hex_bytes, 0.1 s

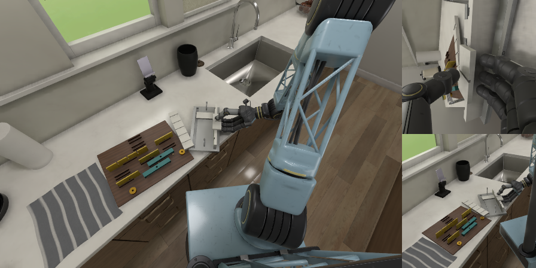R 106 688 542, -91 42 7, 42 91 -3, 31, tips 0 -28 176, 30 25 178, 0 26 178, -30 25 178. Camera 1677, 0 83 56, 100 0 0

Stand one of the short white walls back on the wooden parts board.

8007FC805800800800CBA800800800800800800800800800800800800
